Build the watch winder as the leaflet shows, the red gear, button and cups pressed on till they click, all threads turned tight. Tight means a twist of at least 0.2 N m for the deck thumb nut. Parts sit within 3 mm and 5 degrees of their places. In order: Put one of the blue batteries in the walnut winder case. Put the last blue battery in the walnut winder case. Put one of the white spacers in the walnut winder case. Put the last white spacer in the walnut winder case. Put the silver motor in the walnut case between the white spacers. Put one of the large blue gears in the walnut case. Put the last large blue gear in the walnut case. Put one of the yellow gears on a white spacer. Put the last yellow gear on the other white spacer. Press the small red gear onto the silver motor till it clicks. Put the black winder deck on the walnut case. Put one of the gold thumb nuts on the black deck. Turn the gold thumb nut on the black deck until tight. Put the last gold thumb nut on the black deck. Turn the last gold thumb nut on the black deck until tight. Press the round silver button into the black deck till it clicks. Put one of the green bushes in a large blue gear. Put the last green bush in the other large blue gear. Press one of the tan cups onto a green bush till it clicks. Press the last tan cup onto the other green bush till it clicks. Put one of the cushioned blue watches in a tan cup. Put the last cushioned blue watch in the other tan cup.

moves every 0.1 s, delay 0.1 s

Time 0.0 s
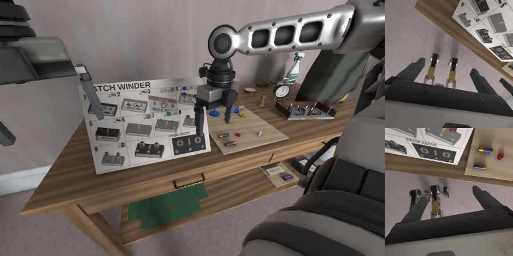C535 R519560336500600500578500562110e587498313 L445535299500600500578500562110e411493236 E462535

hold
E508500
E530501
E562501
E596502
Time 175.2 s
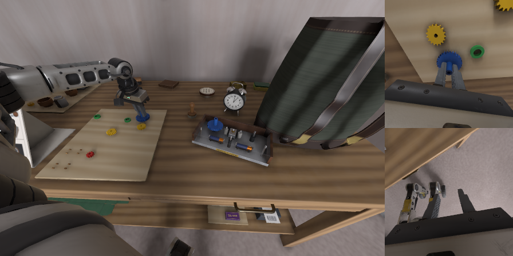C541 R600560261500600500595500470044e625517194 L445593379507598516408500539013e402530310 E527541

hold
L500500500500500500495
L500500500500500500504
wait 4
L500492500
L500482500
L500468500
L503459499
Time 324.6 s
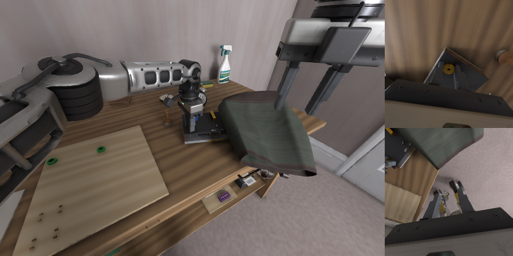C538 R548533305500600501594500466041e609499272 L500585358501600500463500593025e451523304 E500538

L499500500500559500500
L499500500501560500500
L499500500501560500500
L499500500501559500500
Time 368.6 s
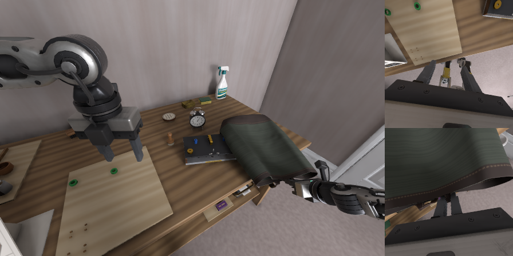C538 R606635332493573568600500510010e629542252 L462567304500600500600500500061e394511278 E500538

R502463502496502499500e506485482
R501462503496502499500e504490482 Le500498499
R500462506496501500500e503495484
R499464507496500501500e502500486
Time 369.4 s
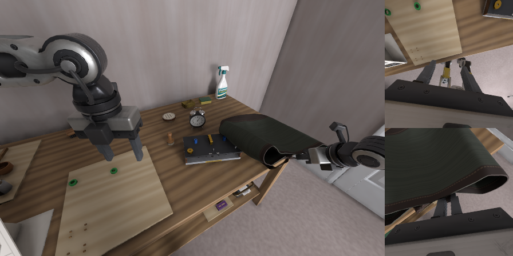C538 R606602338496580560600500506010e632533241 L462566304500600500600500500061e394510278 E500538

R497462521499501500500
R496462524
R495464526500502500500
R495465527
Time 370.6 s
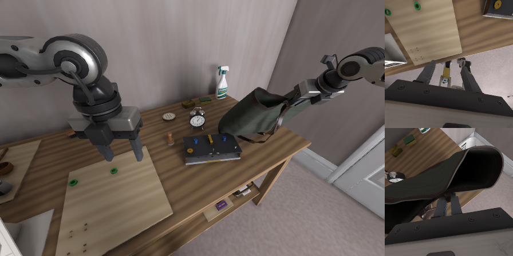C538 R600563372498579561600500502010e621520268 L462567304500600500600500500061e394511278 E500538

R495482529502501500500
R494481530502501500500
R495482530502501500500
R495482529503501500500
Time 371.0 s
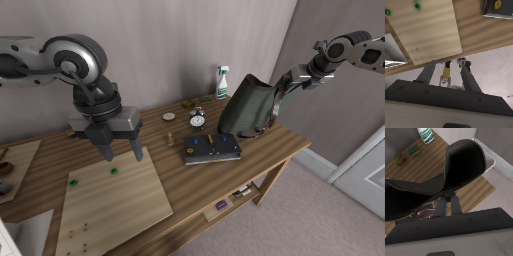C538 R598555385499578562600500501010e613518278 L462567304500600500600500500061e394511278 E500538

R496485524
R497488517
R500491509
hold
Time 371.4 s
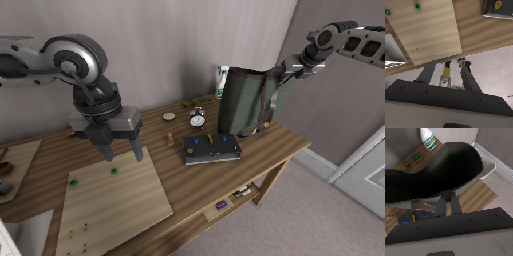C538 R596550394499577563600500501010e604517287 L462567304500600500600500500061e394511278 E500538

hold
hold
hold
hold
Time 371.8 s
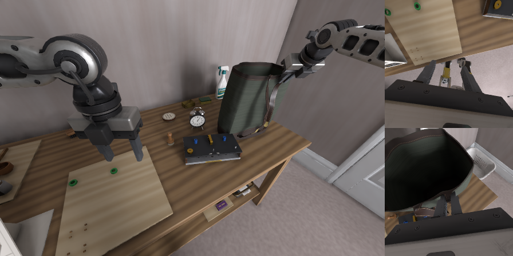C538 R596550394499577564600500501010e603517288 L462567304500600500600500500061e394511278 E500538

hold
hold
hold
R501498500501501500500
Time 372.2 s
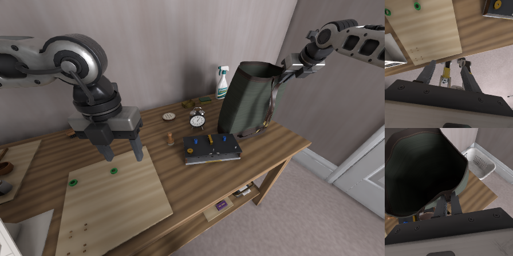C538 R596550394499577564600500501010e603517288 L462567304500600500600500500061e394511278 E500538

hold
R502497499 B500500501
R503497498e502496497 L499500499500499500500 B500500502
R504497498501501500500 B500500504
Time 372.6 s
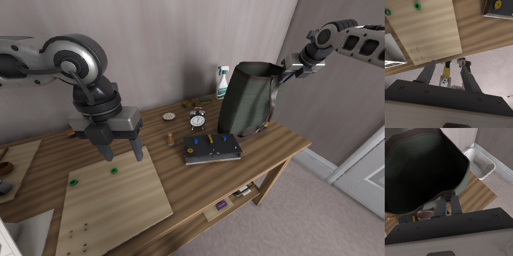C538 R596550394500577564600500500010e603517288 L462567304500600500600500501061e394511278 E500538

R505498497 L498500499 B500500506
R506498497501501500500 L498500499 B500500508
R507498496501501500500 L497499498500499500500 B500500509
R509498494501502500500 B500500510
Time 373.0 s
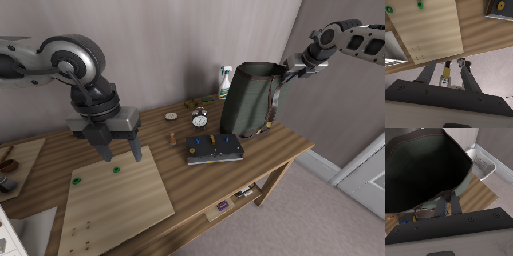C538 R598550393500577564600500499010e604516286 L461567304500600500600500501061e394511278 E500538

R512498493 L498500499500499500500 B500500512
R513498493500502500500 L498500498 B500500514
R514499492500503500500 L497500498500499500500 B500500516
R515499490500503500500 B500500517
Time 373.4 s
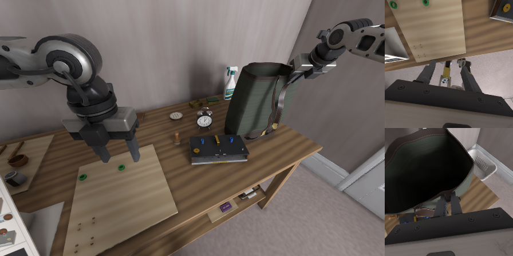C538 R603549391502577564600500496010e607516283 L460566303500600500600500503061e393511277 E500538

R518499488501503501500 L498500499 B500500518
R519499487501504501500 B500500519
R521499486500504500500 L498500499500499500500 B500500520
R521499485500504500500 L498500499 B500500521
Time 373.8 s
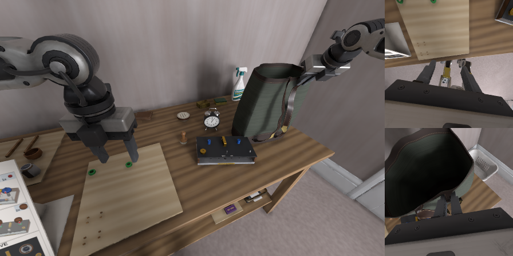C538 R611549386505576564600501491010e612516278 L459566303500600500600500503061e392512277 E500538

R522499484500504500500e512499485 L498500499 B500500522
R523499483500504500500e512499484 L499500499 B500500522
R524499482500504500500e512501483 L499500499 B500500523
R525500481500505500500e512502483 L499500499 B500500524
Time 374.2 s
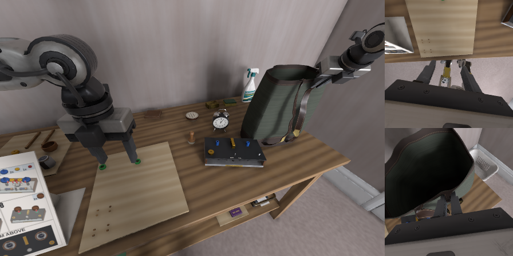C538 R621549379509577563599500485010e618517272 L458567303500600500600500504061e392512276 E500538

R525499480500505500500 L499500499500499500500 B500500524
R525499479500504500500 B500500524
R525499479501505500500 B500500525
R525499478501505500500 B500500525
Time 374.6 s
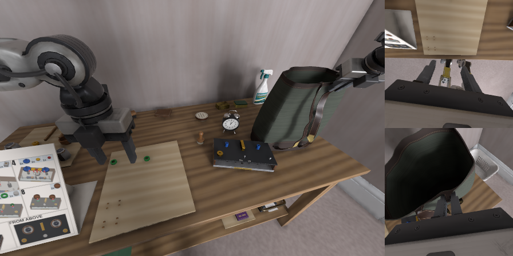C538 R632550370514577563598500479010e623518264 L458567303500600500600500505061e391512276 E500538

R524499477500505500500 L499500500 B500500525
R524499476500505500500 B500500524
R524499476500505500500 L500499500 B500500524
R524500476500505500500 B500500523
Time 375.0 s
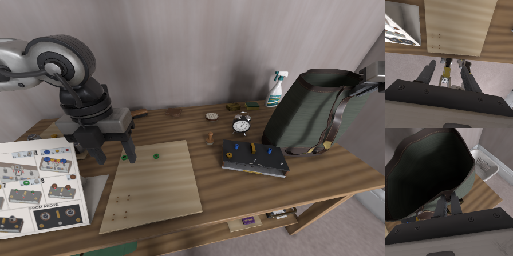C538 R643549360519577562596500471010e627521256 L458567303500600500600500505061e391512276 E500538

R523500476500505500500 L501500500 B500500523
R521499476500505500500 B500500522
R520499476501504500500 L501500500 B500500521
R520499477501504500500 L501500501500501500500 B500500520
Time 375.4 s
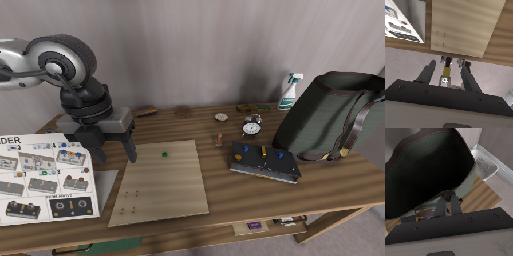C538 R652549350523577560594500465010e630525247 L458567303500600500600500505061e391512276 E500538

R519499477500505500500 B500500519
R517499478500505500500 L501500501 B500500518
R516499479500504500500 B500500517
R515499480500503500500 L502500500 B500500516
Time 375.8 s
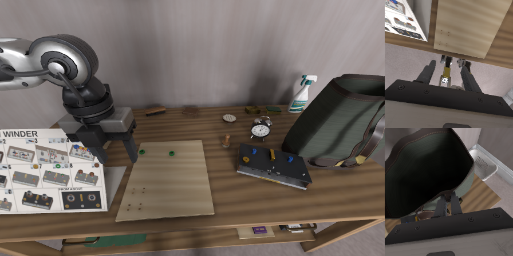C538 R660550340527577558591500459010e632529240 L459567303500600500600500504061e392512276 E500538

R514499481500503500500 L502500500500501500500 B500500514
R513499482501504500500 L502500501 B500500513
R512499483 B500500511
R510499485501503500500 L502500501500501500500 B500500509
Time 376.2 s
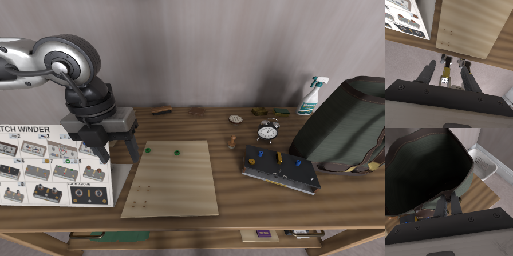C538 R666550332529577557589500454010e632532235 L459567303500600500600500503061e392512277 E500538

R509498486500503500500 L502500501 B500500508
R508498488500502500500 L502500501 B500500506
R507498490501502500500 L502500501500501500500 B500500504
R506498492 L503499501 B500500502
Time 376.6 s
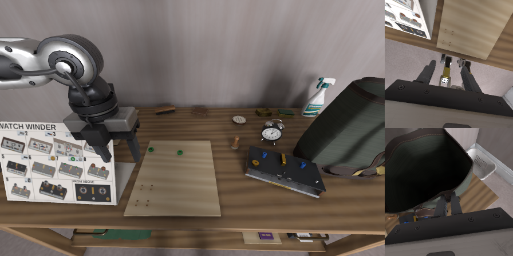C538 R670550326531577556588500452010e633534232 L460567304500600500600500502061e393512277 E500538

R504498494
R502498495500501500500 L501500500
R501498497 L501500500500501500500
R501497498501501499500
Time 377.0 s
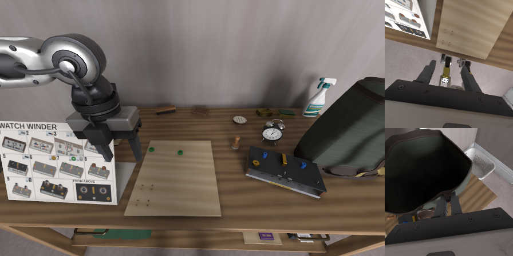C538 R671550324531577555587500451010e632535231 L461567304500600500600500501061e394511278 E500538

hold
L500500500
R501498499
hold
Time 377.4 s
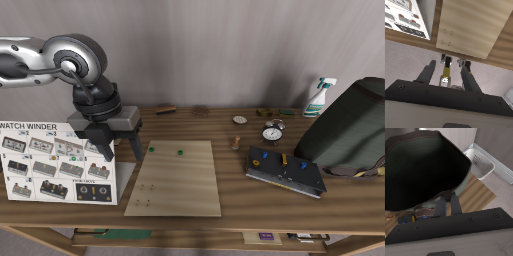C538 R671550324532577555587500450010e632535230 L461567304500600500600500501061e394511278 E500538

hold
R500499499
E499500
R500498500500500500500 E485500
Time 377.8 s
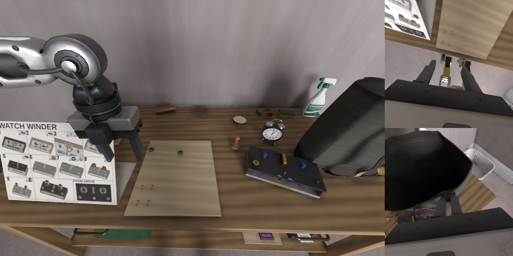C538 R672550324532577555587500450010e632536230 L461567304500600500600500501061e394511278 E500538

E458498
E425496
R500498499 E399494
E389494
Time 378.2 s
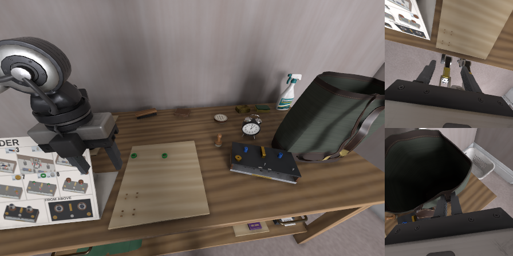C538 R650550355520577560595500468010e630536255 L447567295500600500598500520061e386512256 E489537

E399495
E428496
hold
hold
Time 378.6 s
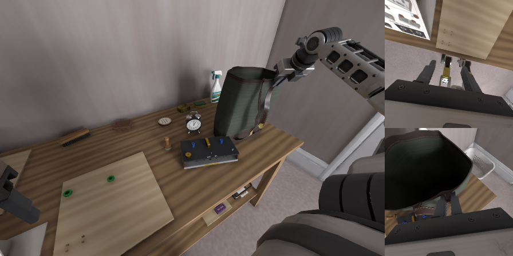C537 R589551402495577563600500508010e609536303 L426567268500600500582500557061e385512208 E466536

hold
hold
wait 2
R500498501
R498497507502500500500
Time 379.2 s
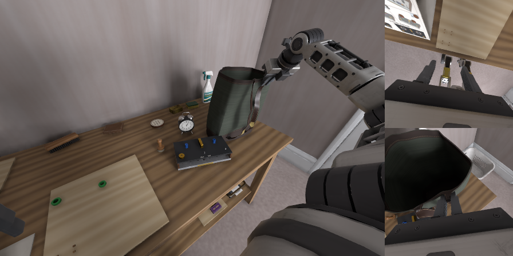C536 R583551405493577563599500511010e606536306 L424567265500600500580500560061e385512204 E464536

R496496514503499500500
R495494519503498501500
R494493523503498501500
R494493525504498501500
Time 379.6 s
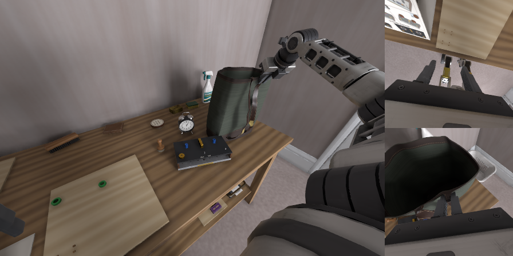C536 R581550411491576565599500514010e604534309 L424567265500600500580500560061e385512204 E464536

R494493525505498501500
R494493525505498501500
R494492524505499501500
R495491522505499501500
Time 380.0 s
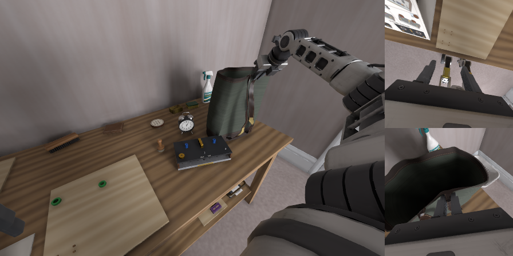C536 R578549421488574567598500517010e598529315 L424567265500600500580500560061e385512204 E464536

R496490519
R498490512504500501500
hold
hold
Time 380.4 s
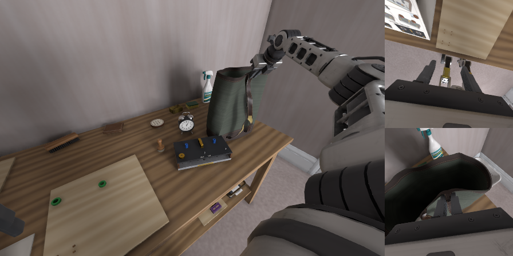C536 R576549427487573567598500519010e593526320 L424567265500600500580500560061e385512204 E464536

hold
hold
hold
hold
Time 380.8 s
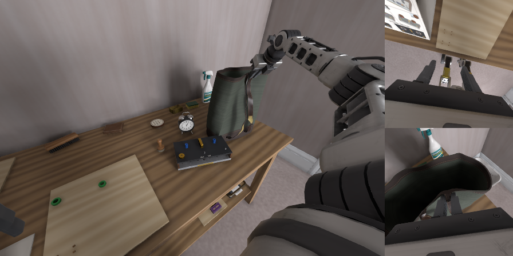C536 R576549427487573567598500519010e593526320 L424567265500600500580500560061e385512204 E464536

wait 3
R501493501505501502500
R501497500506501502500
R501500499506502502500
R501501499505502502500
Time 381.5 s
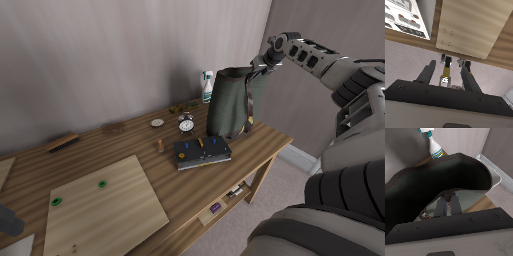C536 R576550427487571569598500519010e594527319 L424567265500600500580500560061e385512204 E464536

R501500499504501501500
hold
hold
hold
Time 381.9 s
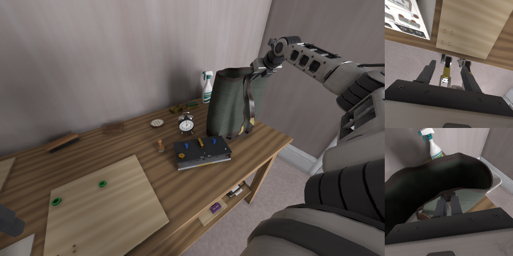C536 R576551426487569571598500518010e596529317 L424567265500600500580500560061e385512204 E464536

hold
hold
R501498501501501501532
hold
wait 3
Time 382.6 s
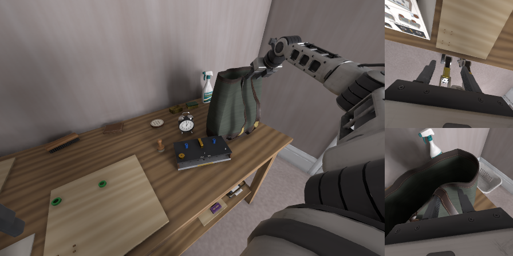C536 R577550426487568572598501518042e596529318 L424567265500600500580500560061e385512205 E464536

R500501498
R501500495
R502500494
R502500493
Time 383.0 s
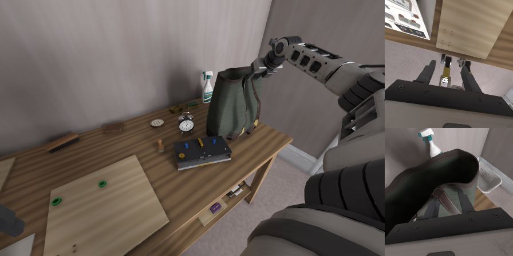C536 R577550425487568572598501517042e597529317 L424567265500600500580500560061e385512205 E464536

R502500493
R502500493
R501500493
R502500493
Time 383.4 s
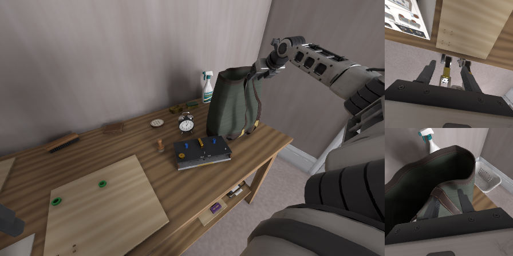C536 R578550422487568572598500518042e600531314 L424567265500600500580500560061e385512205 E464536

R502499493
R502500493
R502500493
R501500493
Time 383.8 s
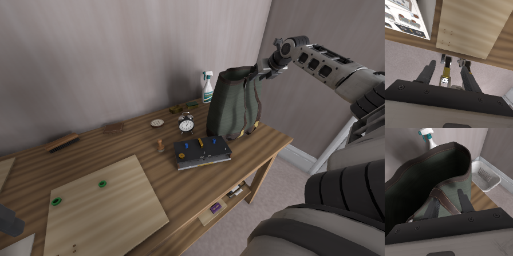C536 R578550419487568572598500518042e602532312 L424567265500600500580500560061e385512205 E464536

R502500493
R501500494
R501500497
hold
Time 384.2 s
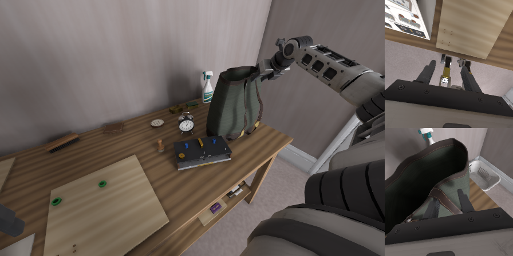C536 R579550416487568572598501518042e604534310 L424567265500600500580500560061e385512205 E464536

hold
hold
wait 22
R499500500
R497500501
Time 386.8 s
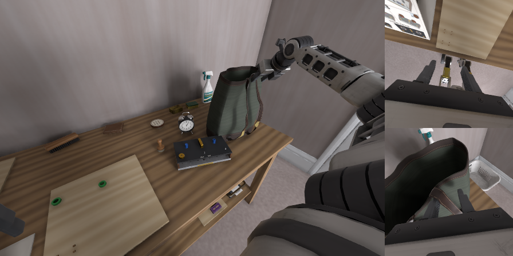C536 R579550416487568572598501518042e604534310 L424567265500600500580500560061e385512205 E464536

R496500501
R496500501
hold
hold
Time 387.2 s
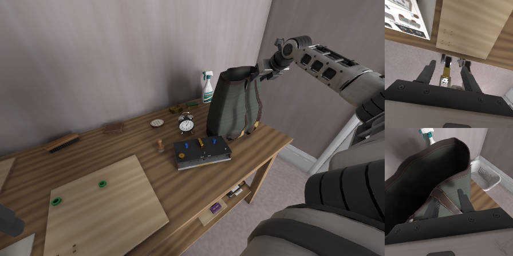C536 R578550417487568572598501518042e603533310 L424567265500600500580500560061e385512205 E464536

R500500500500500500460
R500500500500500500460
R500500500500500500473
hold
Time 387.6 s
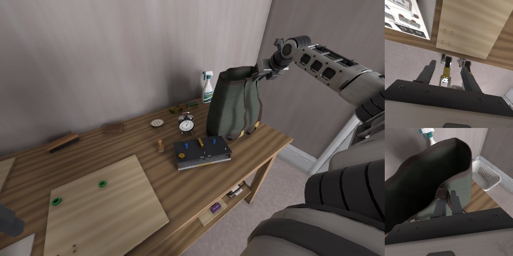C536 R577550417487568572598501518002e603533310 L424567265500600500580500560061e385512205 E464536

hold
hold
hold
hold
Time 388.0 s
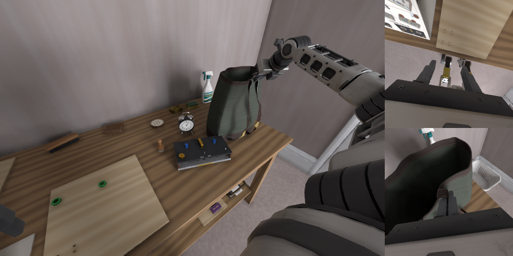C536 R577550417487568572598500518002e603533310 L424567265500600500580500560061e385512205 E464536

hold
hold
hold
hold
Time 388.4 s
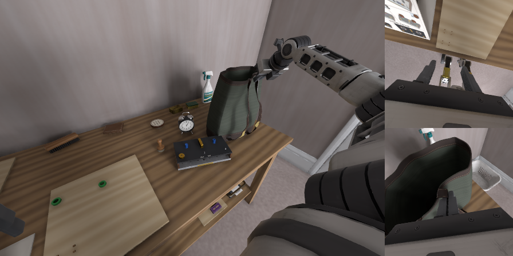C536 R578550417487568572598500518002e603533310 L424567265500600500580500560061e385512205 E464536

hold
R498497497
R496495494
R495493492
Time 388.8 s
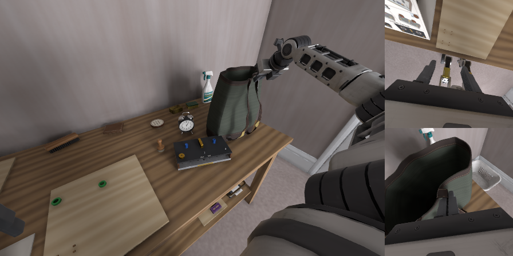C536 R577550416487568572598501518002e603533310 L424567265500600500580500560061e385512204 E464536

R494492491
R493492491
R493493492
R496495495
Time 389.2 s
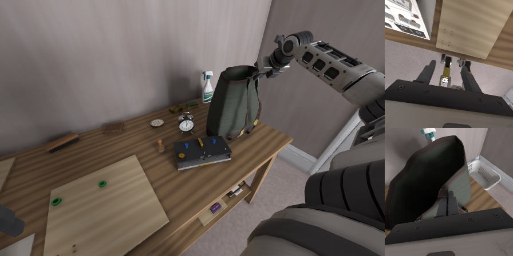C536 R575547412487568572598500517002e605534309 L424567265500600500580500560061e385512204 E464536

hold
hold
hold
hold
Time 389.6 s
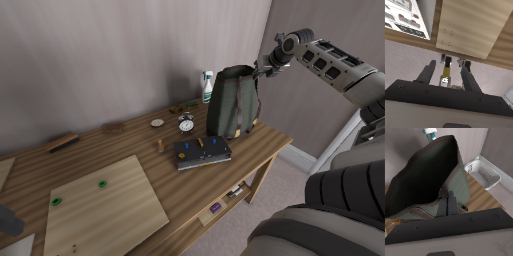C536 R574546411487568572598500518002e605534308 L424567265500600500580500560061e385512204 E464536

hold
R500496499
R500494499
R499492498
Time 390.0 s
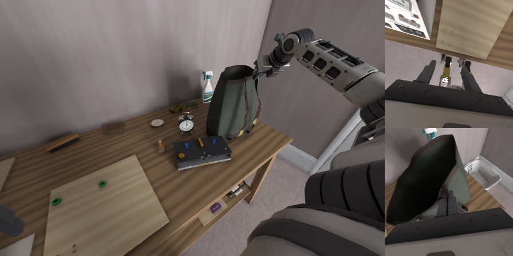C536 R574546411487568572598500518002e605534308 L424567265500600500580500560061e385512204 E464536

R499491498
R499490498
R500490498
R500490497
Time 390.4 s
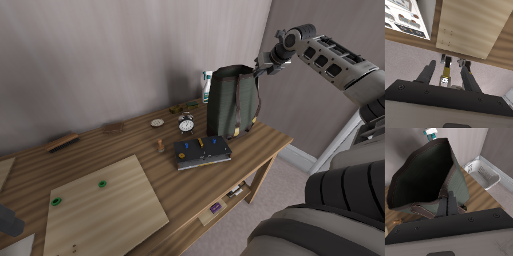C536 R574544411487569572598500518002e604534309 L424567265500600500580500560061e385512204 E464536

R500489497
R500489497
R500490498
R501491498
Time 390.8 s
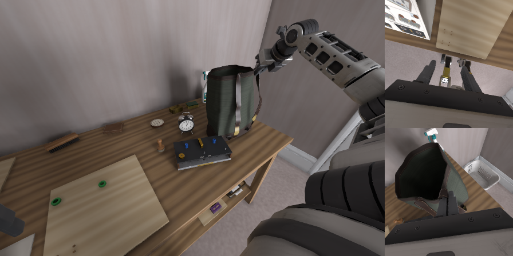C536 R574541410487569571598500518002e604533309 L424567265500600500580500560061e385512204 E464536

hold
hold
R500494498
hold
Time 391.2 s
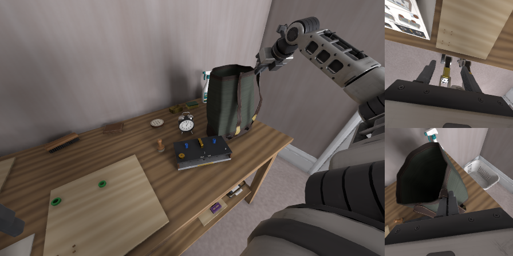C536 R574540410487569571598500518002e604533309 L424567265500600500580500560061e385512204 E464536

hold
hold
hold
hold
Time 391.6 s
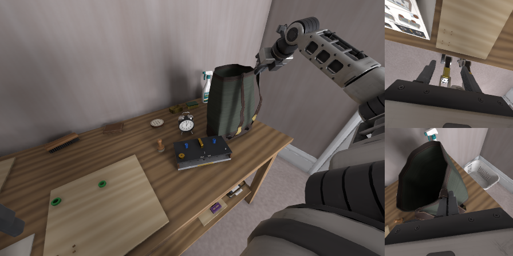C536 R574540410487569571598500518002e604533309 L424567265500600500580500560061e385512204 E464536

hold
hold
hold
hold
